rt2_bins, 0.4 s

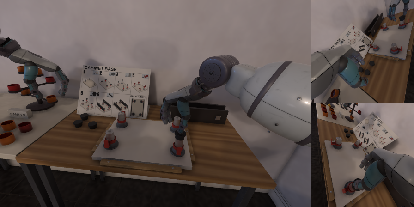R 736 -28 141, -1 -1 -100, 48 88 -1, 54, tips 29 20 154, 34 94 154, 9 94 154. L 610 457 218, 0 0 -100, -93 38 0, 52, tips 21 -22 153, 34 -94 155, 9 -94 155. Camera 282 -114 436, 85 32 -43, 37 -93 5

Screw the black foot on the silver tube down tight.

0 122 106 122 127 128 159 143 120 128 128 128 128 128 128 128 128 128 127 128 128 128 128 144 128 128 128 128 128 128 128 128 128
